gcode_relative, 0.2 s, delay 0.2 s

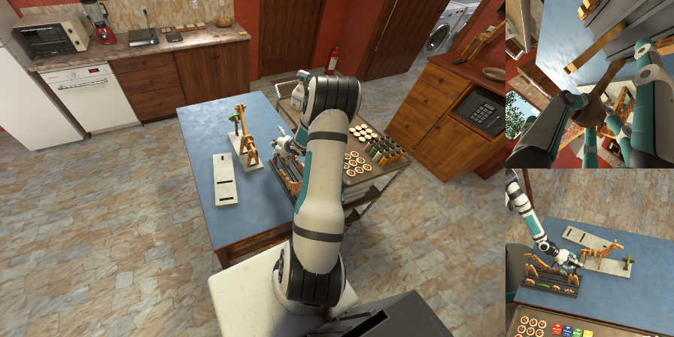R 656 -275 163, 71 -4 -71, 5 100 0, 8, tips 0 -10 146, 98 -32 140, 6 11 146, -6 12 146, -98 -32 141. Base. Camera 12 154 929, 57 -26 -78, -41 -91 0

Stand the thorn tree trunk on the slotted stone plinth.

G91 G1 X0.0 Y0.0 Z0.0 A0.0 B0.0 C0.0 S18.1
M100 (index) -2.6 1.7 1.4
M100 (middle) 1.0 -1.1 -0.1
M100 (little) 2.6 1.7 1.4
